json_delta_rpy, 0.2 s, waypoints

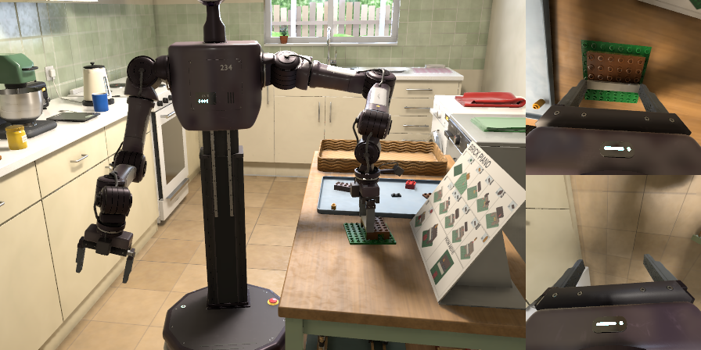R 527 -303 -17, -1 -26 -96, 8 96 -27, 110. L 411 418 46, 0 3 -100, 100 -7 0, 95. Base. Camera 1653 50 623, -94 6 -33, 7 100 -2

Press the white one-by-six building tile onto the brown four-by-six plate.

{"right": {"position": {"x": 0.7, "y": 0.5, "z": 0.3}}, "left": {"position": {"x": -0.7, "y": -1.0, "z": -9.6}, "rotation": {"roll": -0.3, "pitch": 0.2, "yaw": 0.0}, "grip": 0.77}}
